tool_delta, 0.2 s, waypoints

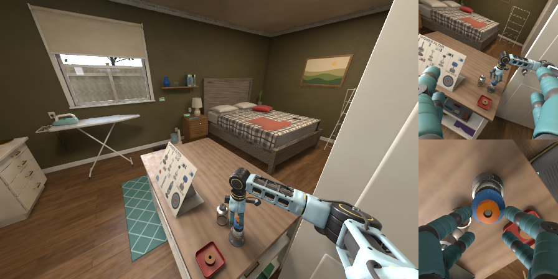R 116 576 417, 0 100 0, -16 0 -99, 37, tips 19 -27 131, 19 27 131, -19 26 130, -19 -26 131. L -305 136 124, 61 27 75, 79 -28 -55, 112, tips 19 66 131, 19 -66 131, -19 -66 131, -19 66 131. Base. Camera 1516, 0 42 91, 100 0 0

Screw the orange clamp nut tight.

R501505501500500466499t500500500i500501500m500500500r500500500 L500500500
